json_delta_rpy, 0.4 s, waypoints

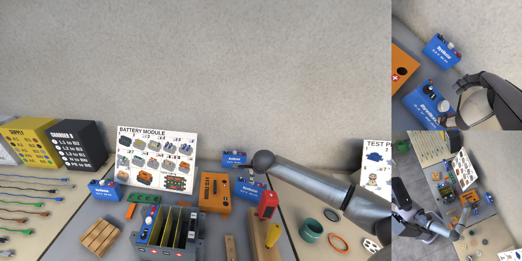R 505 -398 149, 0 1 -100, 79 -61 -1, 49, tips 13 8 105, 20 70 105, 6 70 105, -9 34 55. Base. Head -18 32. Camera 136 -31 667, 81 -26 -53, -30 -95 0

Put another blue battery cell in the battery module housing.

{"arm": {"position": {"x": 0.4, "y": -11.4, "z": -52.0}, "rotation": {"roll": -0.2, "pitch": -0.4, "yaw": -2.5}, "grip": 0.60, "thumb": {"thumb_x": 0.3, "thumb_y": 0.2, "thumb_z": 0.0}, "index": {"index_x": 0.0, "index_y": -0.4, "index_z": 0.0}, "middle": {"middle_x": 0.0, "middle_y": 0.2, "middle_z": 0.0}, "ring": {"ring_x": 0.0, "ring_y": 0.1, "ring_z": -0.5}}, "base": {"forward": -0.1, "left": 0.2, "turn_left": 0.0}}
